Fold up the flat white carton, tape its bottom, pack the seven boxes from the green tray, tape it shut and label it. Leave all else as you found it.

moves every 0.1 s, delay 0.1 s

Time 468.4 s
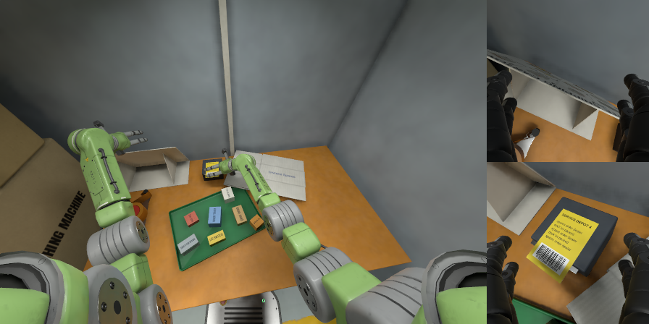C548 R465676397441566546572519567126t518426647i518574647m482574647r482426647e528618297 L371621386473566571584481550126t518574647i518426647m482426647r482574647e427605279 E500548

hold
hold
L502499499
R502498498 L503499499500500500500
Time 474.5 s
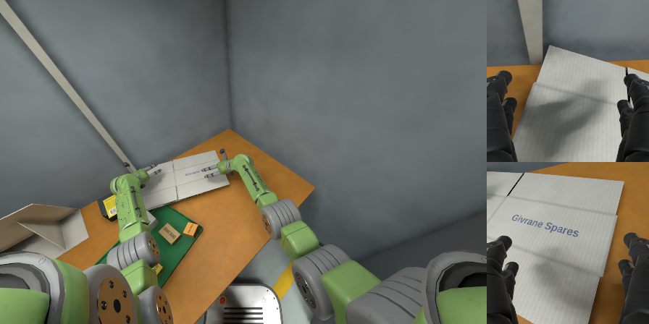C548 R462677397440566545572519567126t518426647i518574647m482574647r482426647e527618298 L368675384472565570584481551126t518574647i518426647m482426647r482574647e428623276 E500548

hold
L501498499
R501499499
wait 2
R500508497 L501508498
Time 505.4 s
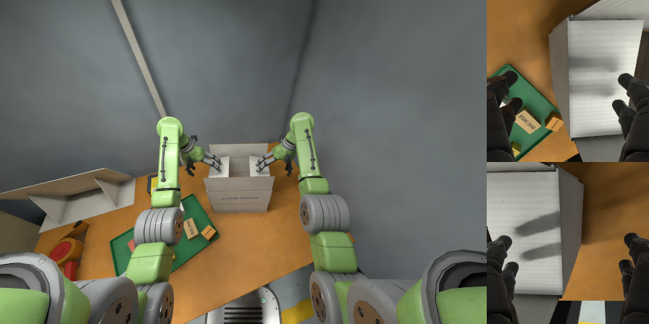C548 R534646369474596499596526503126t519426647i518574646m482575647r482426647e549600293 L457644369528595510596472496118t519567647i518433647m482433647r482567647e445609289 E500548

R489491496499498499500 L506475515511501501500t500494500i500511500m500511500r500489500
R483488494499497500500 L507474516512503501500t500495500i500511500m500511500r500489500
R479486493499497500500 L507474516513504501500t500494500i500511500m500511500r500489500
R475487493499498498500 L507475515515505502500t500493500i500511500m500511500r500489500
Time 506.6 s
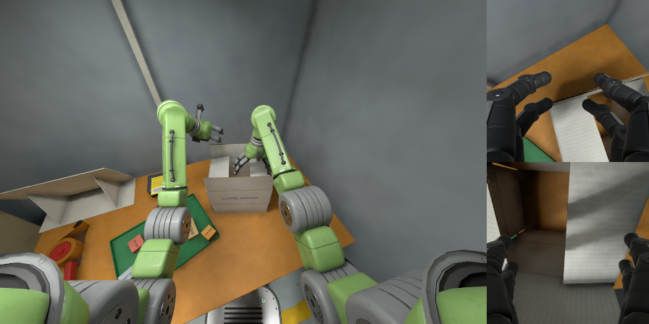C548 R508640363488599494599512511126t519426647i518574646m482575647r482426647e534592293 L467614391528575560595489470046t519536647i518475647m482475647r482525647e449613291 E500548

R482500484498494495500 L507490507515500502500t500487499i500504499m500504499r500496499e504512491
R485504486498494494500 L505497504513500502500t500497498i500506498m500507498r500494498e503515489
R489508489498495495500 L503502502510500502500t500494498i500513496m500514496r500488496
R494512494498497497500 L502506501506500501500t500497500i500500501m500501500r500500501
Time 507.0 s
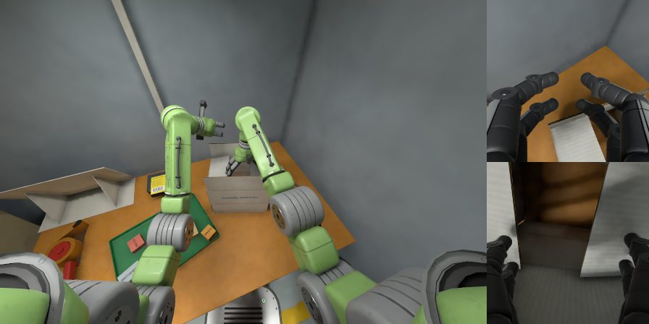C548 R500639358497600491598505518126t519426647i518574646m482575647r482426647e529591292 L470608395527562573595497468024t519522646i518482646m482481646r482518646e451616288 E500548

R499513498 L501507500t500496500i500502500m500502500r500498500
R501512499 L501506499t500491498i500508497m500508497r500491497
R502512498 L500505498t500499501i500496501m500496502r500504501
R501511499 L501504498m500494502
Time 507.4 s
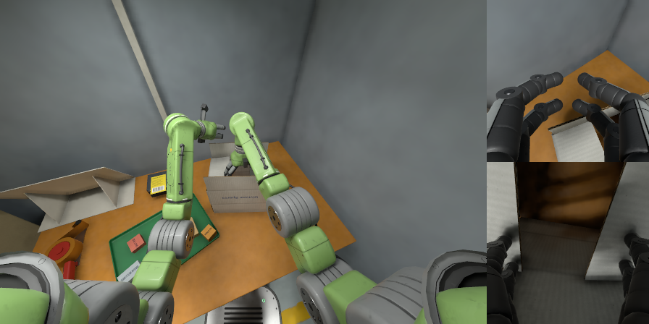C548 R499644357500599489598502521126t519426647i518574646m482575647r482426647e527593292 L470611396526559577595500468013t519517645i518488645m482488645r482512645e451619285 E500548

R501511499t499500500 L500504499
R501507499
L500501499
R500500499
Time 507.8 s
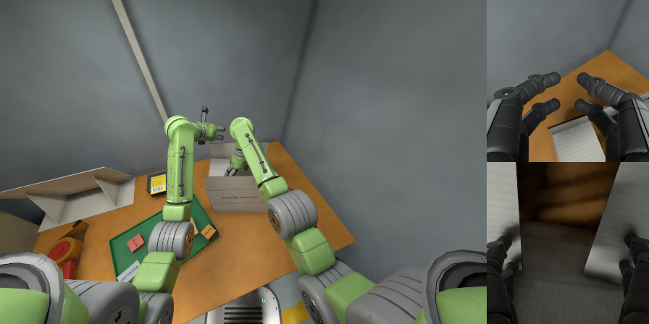C548 R499648357500599489598502521126t518426647i518574646m482575647r482426647e527596292 L470613396526559577595500468019t519518647i518483646m482483646r482517646e451620285 E500548

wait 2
L501499499
Rt501500500
L502499499
Ri500499501
hold
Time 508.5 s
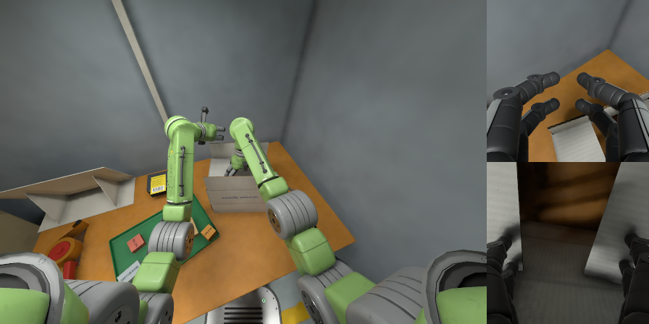C548 R499648357500599489598502521126t518426647i518575646m482575647r482426647e527596292 L470613396526559577595500468019t519518647i518482647m482482647r482518647e451620284 E500548

hold
L499507498
L499515497
Rt500499499 L499518495
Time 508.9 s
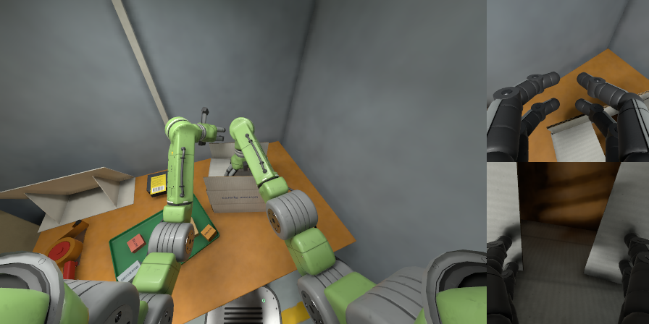C548 R499648357500599489598502521126t519426647i518574647m482575647r482426647e527596292 L470615396526559576595500468019t519518647i518482647m482482647r482518647e451620284 E500548

L500514492
Ri500498500 L500511487
L501510482
L501516478498501501500
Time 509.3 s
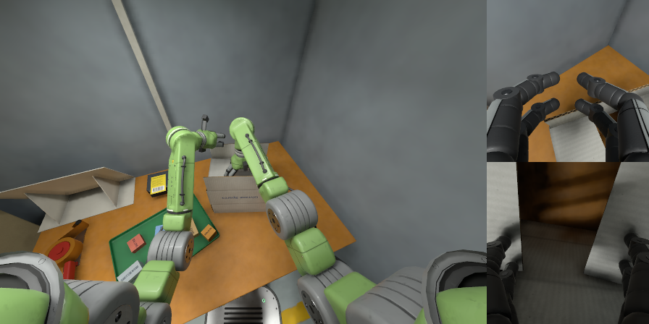C548 R499648357500599489598502521126t519425646i518574647m482575647r482426647e527596292 L470619392526558577595500468019t519518647i518482647m482482647r482517646e450624280 E500548

Rt500500501 L500523478494501503500
L500531481488500505500r500503501
Rt500501501 L500537485483500506500r500503502
L501532489480500507500
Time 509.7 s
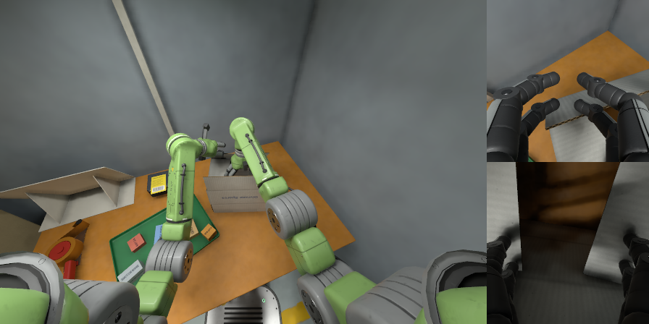C548 R499648357500599490598502521126t519425647i518573647m482575647r482426647e527596293 L470627384525566571595500468019t519518647i518482647m482482647r482517645e450626275 E500548

L501527491479500508500r500503502
Ri500499500 L501522493479500508500r500501501
R501500498 L501520493480500508500
L501520494482500507500e506485522
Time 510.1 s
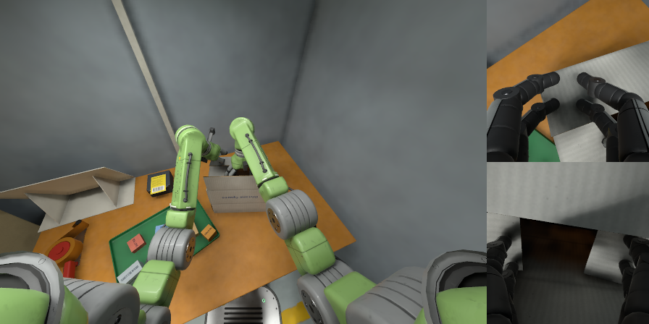C548 R499648357500599489598502521126t518426647i518573646m482575647r482426647e527596292 L470637380517586549595499468019t519518647i518482647m482482647r482519647e452620280 E500548

Rt500501500i500501501 L500521495484500506500e505489519
L499520497490500504500e503496511
L500517498r500500501e501503502
L500512497r500500501e500505499
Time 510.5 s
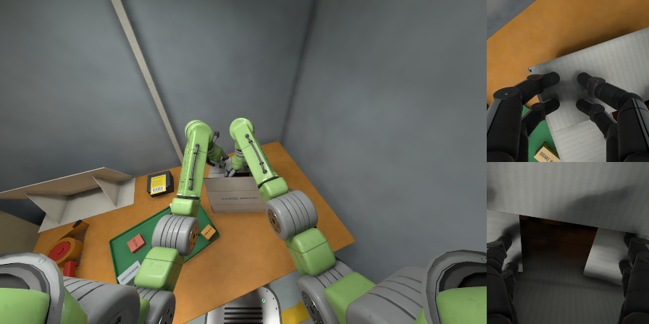C548 R499649357500599490598502521126t518426647i518574647m482575647r482426647e527596292 L470644378512594533595500468020t519518647i518482647m482482646r482519647e454615287 E500548

Le500505499
R500500500500500500500i500500499
R500501501 Lr500500501
R500497501t500503500i500497499m500497500r500503500 L499512499
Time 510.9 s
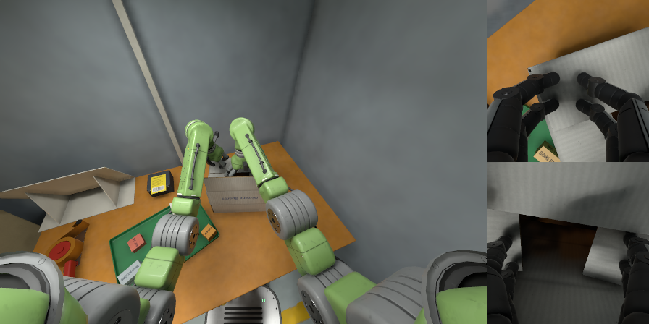C548 R499648357500599490598502521126t518427647i518574647m482575647r482426647e527596293 L470644379511594533595500468020t519518647i518482647m482481646r482518646e454615288 E500548

R500480501t500508500i500492500m500491500r500508500 Lm500501501
R500460500500499500500t500512500i500488500m500488500r500511500e499477504
R500444500502497500500t500510500i500488500m500489500r500511500e499469502 Le500505497
R500439501505493501500t500508500i500489500m500490500r500510500
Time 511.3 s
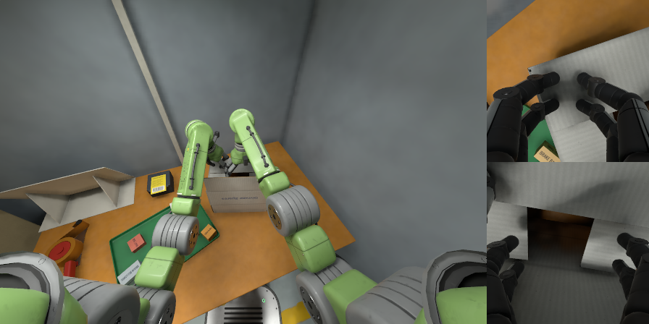C548 R499638357500600490598502522112t518436647i518564647m482564647r482436647e527592293 L470644379511594533595500468020t519518647i518482647m482482646r482519646e454616288 E500548

R503445506512482503500t500505500i500496500m500491500r500510500
R506455511519471504500t500505500i500495500m500497500r500504500 Lr500499502
R508467513523466502500t500505500i500496500m500497500r500503500
R506475509524465499500t500502501i500488501m500490501r500510501
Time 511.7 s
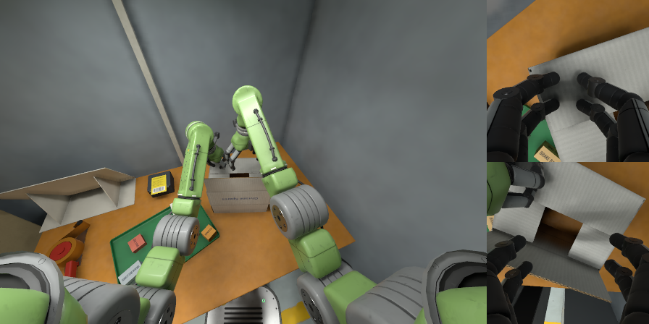C548 R500617361496599511587498550096t518444647i518556647m482556647r482445647e528586290 L470645379511594533595500468020t519518647i518482647m482482646r482519646e454616288 E500548

R500486496524465496500t500518500i500466497m500465497r500534497 Lm500501501
R492493481525465494500t500500499i500500499m500499499r500500499
R486500468524465491500t500498499i500509499
R484504461524466488500m500518500r500482500
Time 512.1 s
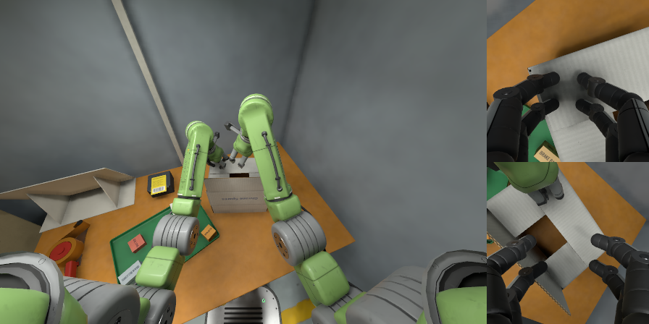C548 R499612358488590541551470580071t518452647i518539647m482539647r482460647e530603281 L470645379511594533595500468020t519518647i518482647m482482647r482518647e454616288 E500548

R486506463522467484500
R489508470519468481500
R493514488515472481500 Lr500499501
R496519504512479483500
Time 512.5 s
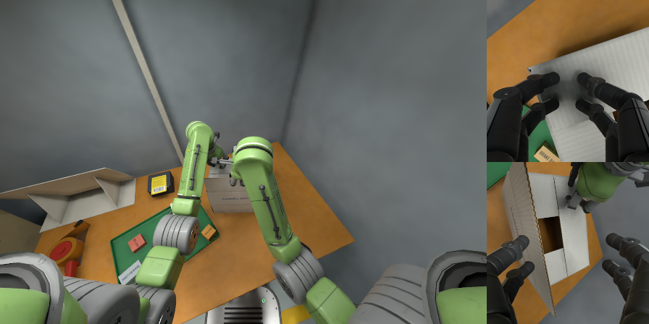C548 R494614345484578561501439579090t518447647i518553646m482552647r482447647e532622267 L470645379511594533595500468020t519518647i518482647m482482647r482518647e454616289 E500548

R498514509507488490500
Lm500502500
R499500501
R499500500500500500500
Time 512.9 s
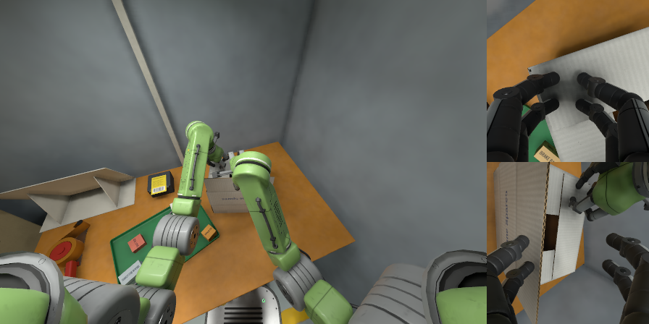C548 R494618347484574565482433572090t518447647i518553646m482553647r482447647e533629264 L470645379511594533595500468020t519518647i518482647m482482647r482518647e454616288 E500548

R499500500 Lr500499500
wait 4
R499501501
hold
hold
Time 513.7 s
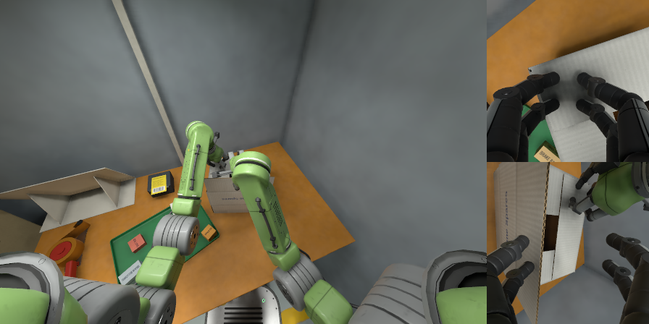C548 R493618347484574565482433572090t518447647i518553646m482553647r482447647e533629264 L470645379511594533595500468020t519518647i518482647m482482646r482519646e454616288 E500548

Lr500498501
hold
R500501505501500500500
R500502514503500501500
R500506521507500502500e501513504 Lr500498501e500505497
R500512524512501503500
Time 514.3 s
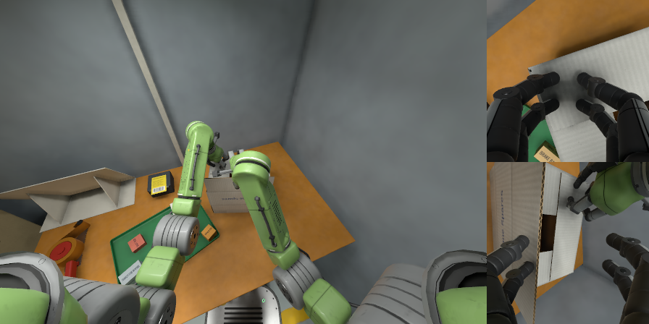C548 R493619350483573566483432571090t518447647i518553646m482553647r482447647e533629265 L470645379511594533595500468020t519518647i518482647m482482647r482519647e454616288 E500548

R501516522518502504500 Lr500498501
R502518518523502505500r500503501
R502520513525502506500r500503501
R502518510526502506500
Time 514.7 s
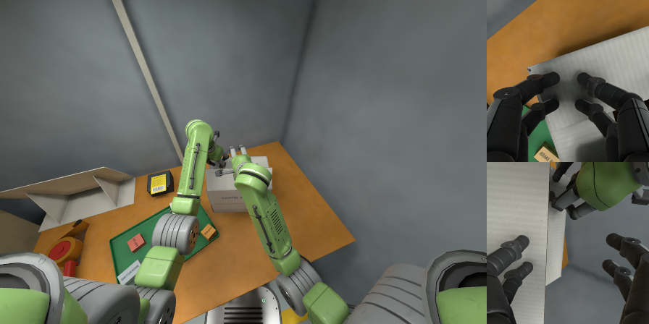C548 R494622359482556581488417555090t518447647i518553646m482553647r482447646e536638260 L470643380511594534595500468020t519518647i518482647m482482647r482517647e454615288 E500548

R502515511526503505500
R502514515527503505500 Lr500500501
R499515521524501504500
R495516527518500502500r500498500 Lm500503500
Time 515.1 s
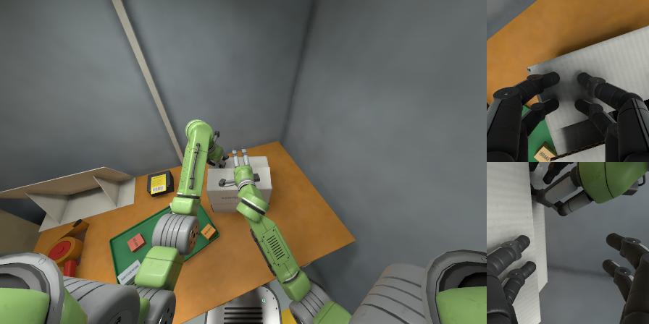C548 R495626364483523596497403523089t518448647i518553646m482553647r482450647e544645247 L470643380511593534595501468020t519518647i518482647m482481647r482517647e454615289 E500548

R493516528511500502500r500496500
R494518522r500495500 Lr500501501
R496516514502500501500r500494500
R498510506501500500500
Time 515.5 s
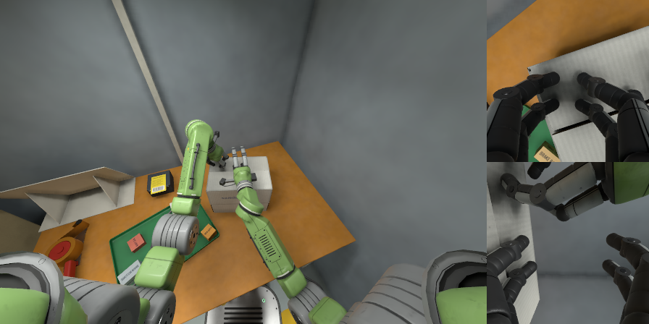C548 R493632374483506598499400506090t518447647i518553646m482553647r482450647e543647249 L470644379511594534595500468020t519518647i518482647m482482647r482518647e454615288 E500548

Rr500496499
Rt500498499r500495499
hold
Rt500497499r500494499 L497502498t500505500i500494500m500497501r500507501
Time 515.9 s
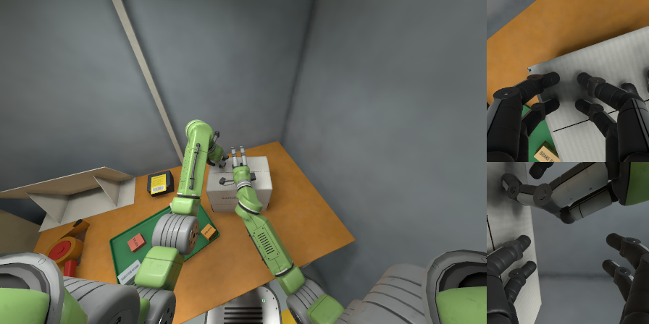C548 R493632375483506598499400506088t518449647i518553646m482553647r482450647e543647251 L470644380511594534595501468020t519518647i518482647m482482647r482518647e454615289 E500548

Rr500493498 L495484496499498500500t500511500i500489500m500489501r500514501
Rt500496499 L482478489500496500500t500512500i500487500m500484500r500519500
Rt500495499r500492498e501500498 L463488477500493500500i500491500m500488499r500511499e487504482
L448506466499493500500m500495499r500503499e482514470
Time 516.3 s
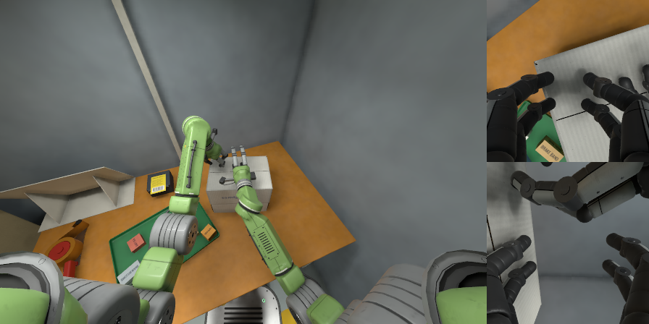C548 R493632375483506598499400506088t518449647i518553646m482553647r482450647e543647250 L467638377510594533595500470037t519527647i518474647m482474647r482529647e453613286 E500548

Rr500490499 L443513462499494499500r500498500e482516466
Rt500495498r500490498 L443516462499495499500r500498500e484515466
Re501502498 L444518463499495500500e486515469
Rr500490498 L444518464499496501500e489513470
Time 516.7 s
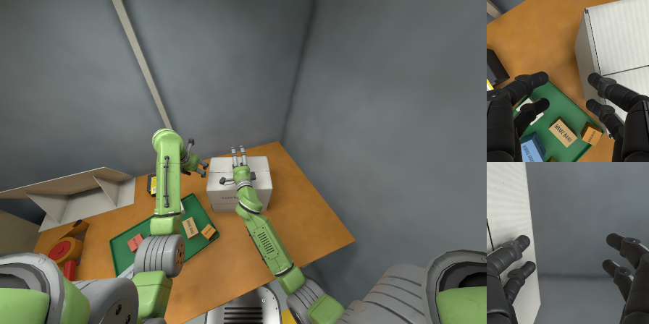C548 R493632375483506598499400506089t518448647i518553646m482553647r482449647e543647250 L445642363508594534598499479046t519531647i518469647m482469646r482532647e446619274 E500548

Rt500495499e501500498 L445518463499496500500e491512473
L445518462499495500500
L445519462499494501500
R501509499 L446519462499494501500
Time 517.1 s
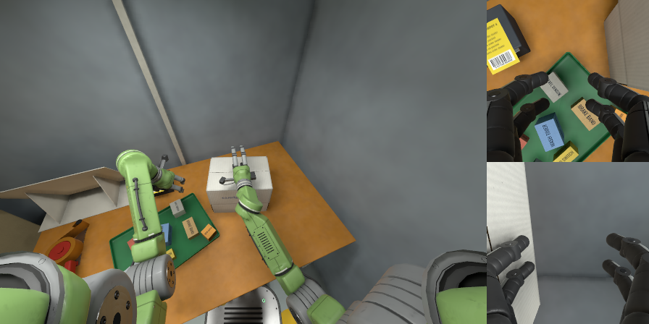C548 R493632375483506598499400506090t518447646i518553646m482553647r482448647e543647250 L422650348506594534599499485046t519531647i518469647m482469646r482531647e442624262 E500548

L447518461500493501500
Rr500490499 L448518460500492501500
L448519459501491501500
Re502500497 L448518458501491501500e497512490
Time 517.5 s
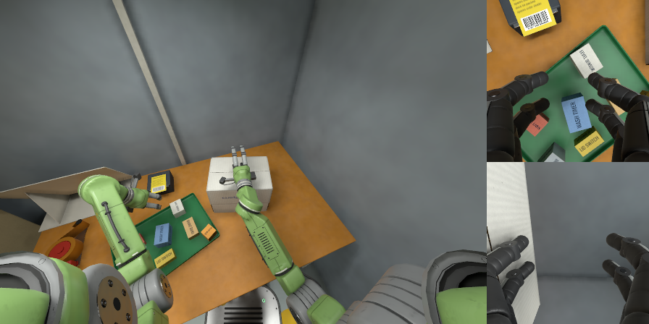C548 R493632376483505598499400505091t518447646i518553646m482553647r482447647e543647250 L399657332503594534600499495046t519531647i518469647m482469646r482531647e441628254 E500548

Rr500491498 L449518458501490502500
Rt500496500 L449517459501490502500
L448517459502491502500
L448517459502491502500
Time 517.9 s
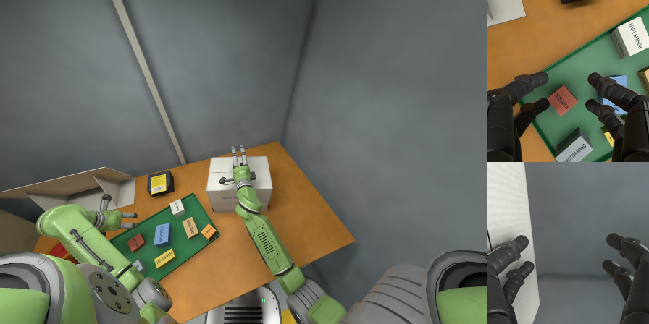C548 R493632376483505598499400505091t518446646i518553646m482553647r482447647e543647250 L378665315497593537600500508046t519531647i518469647m482469646r482531647e439632251 E500548

Rt500498499 L447517459502491502500
Rt500499499 L447516459502491502500
L447516459502491502500
L447515459502491502500
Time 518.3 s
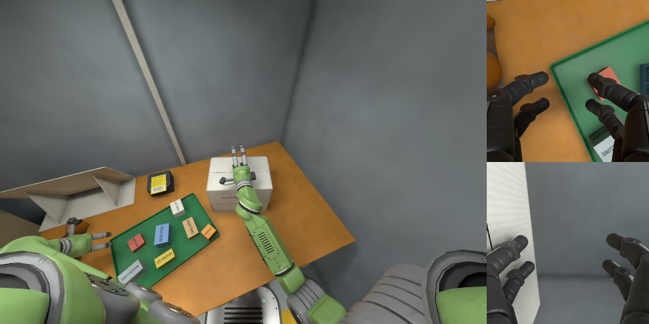C548 R493632375483506598499400505091t518446647i518553646m482553647r482448647e543647250 L356671298492591540598500520046t519531647i518469647m482469646r482531647e432633249 E500548

Rt500498499 L447515460502490502500
L451514463504486503500
L460512468507479504500
L473508478507480503500
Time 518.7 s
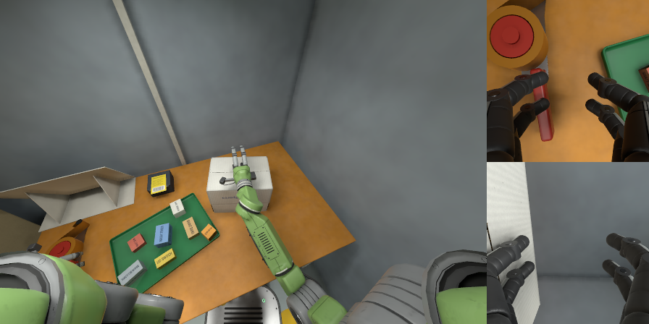C548 R493632376483506598499400505090t518447647i518553646m482553647r482448647e543647250 L334678282484589542594500535046t519531647i518469647m482469646r482531647e420633247 E500548

Rr500490497 L488503490504489502500
hold
hold
Rr500489498
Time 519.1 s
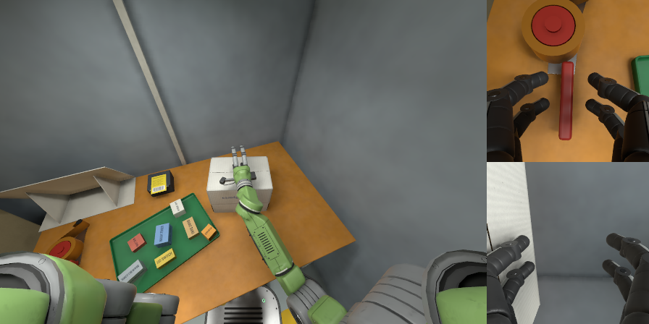C548 R493632376483505598499400505090t518447646i518553646m482553647r482448647e543647250 L327680276474586545586499551046t519531647i518469647m482469646r482531647e419634245 E500548

hold
L500500501
Rt500497500r500489498 L500500502
L500500503
Rr500489498
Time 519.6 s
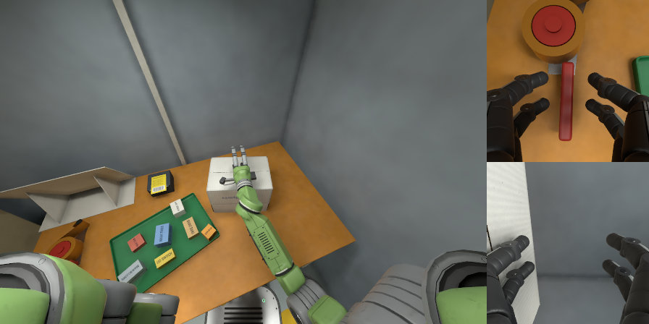C548 R493632376483505598499400505090t518447646i518553646m482553647r482448647e543647250 L326680276474586544586500551046t519531647i518469647m482469646r482531647e419634245 E500548

Rr500488498
hold
L501501500
Rt500499499 L499510502
L497521505500501500500
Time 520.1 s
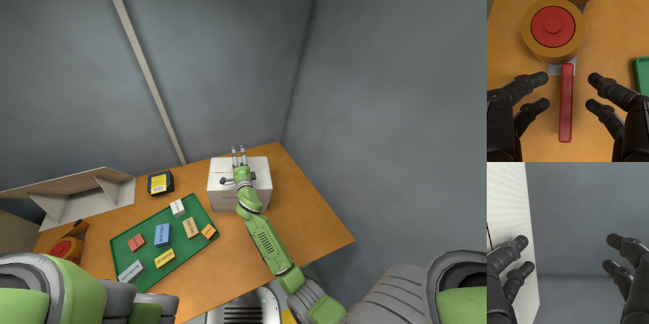C548 R493632376483505598499400505091t518446647i518553646m482553647r482447647e543647250 L326681277474586544586500551046t519531647i518469647m482469646r482531647e419634245 E500548

L494528509
L493528512
L494524511
L496517509
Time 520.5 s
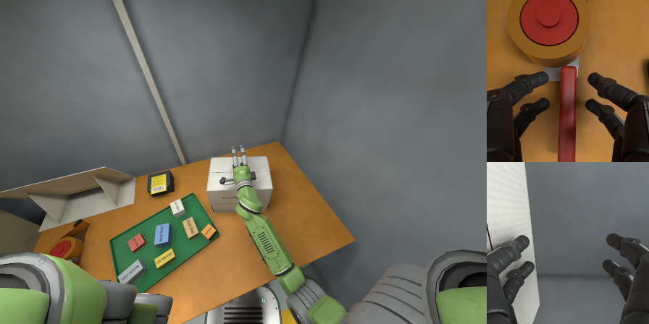C548 R493632376483505598499400505090t518447646i518553646m482553647r482447647e543647250 L324692281475586545587499550046t519531647i518469647m482469646r482531647e417635246 E500548

Rr500488497 L498509506
L500503503
hold
hold
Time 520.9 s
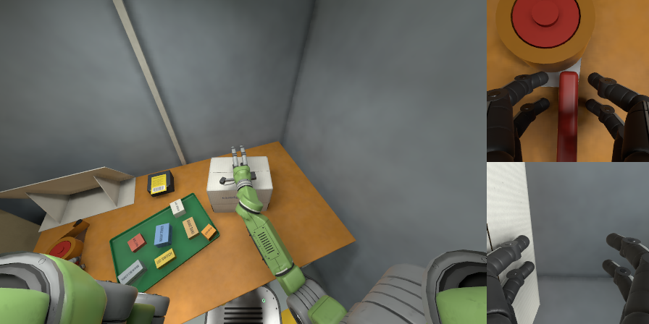C548 R493632376483506598499400505090t518447646i518553646m482553647r482447647e543647250 L323696282474586545587500550046t519531647i518469647m482469646r482531647e415636247 E500548

hold
Rt500497500
Lt500495500i500505500m500504500r500496500
Lm500505500r500495500
Lt500495500i500505500m500505500r500495500
Lt500495500i500505500m500505500r500495500
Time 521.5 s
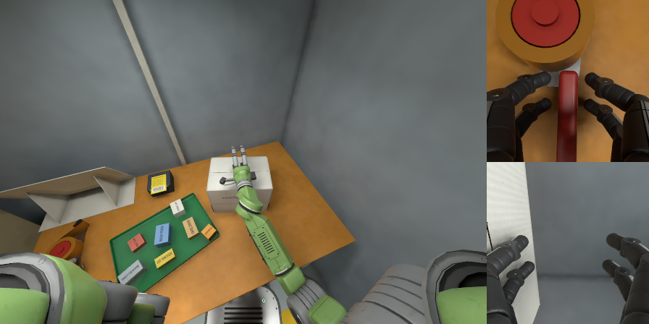C548 R493632376483505598499400505091t518446647i518553646m482553647r482448647e543647250 L323695282474586545587500550038t519526647i518473647m482472646r482528647e415636247 E500548

Lt500495500i500505500m500505500r500495500
Rt500499499 Lt500495500i500505500m500505500r500495500
Lt500495500i500505500m500505500r500495500
Rt500499499r500487497 Lt500495500i500505500m500505500r500495500
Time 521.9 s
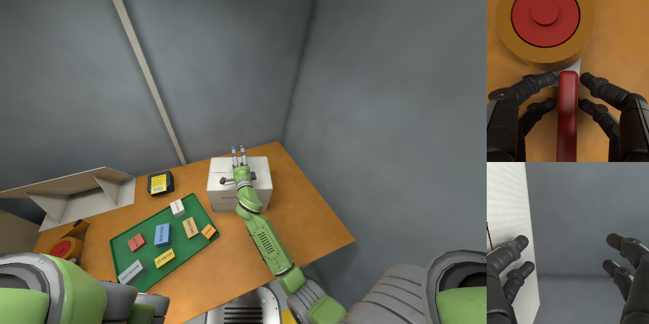C548 R493632376483505598499400505091t518447647i518553646m482553647r482448647e543647250 L323695282474586545587500550026t519521647i518478647m482478646r482522647e415636247 E500548

Lt500495500i500505500m500505500r500495500
Lt500499500i500505500m500505500r500495500
Li500501500m500502500r500495500
Lt500498500i500502500m500501500r500499500
Lt500486495i500517493m500516494r500484494
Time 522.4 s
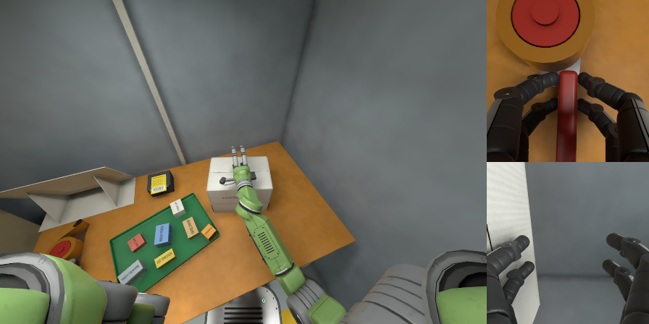C548 R493632376483505598499400505090t518448646i518553646m482553647r482447647e543647250 L323695282474586545587500550020t519518647i518482647m482482647r482518647e415636247 E500548

Rt500498500 Lt500474487i500534481m500534482r500467482
Lt500465478i500547466m500547467r500454467
Li500546468r500456469
Rt500498500 L500491500m500545468
L500471500t500467480
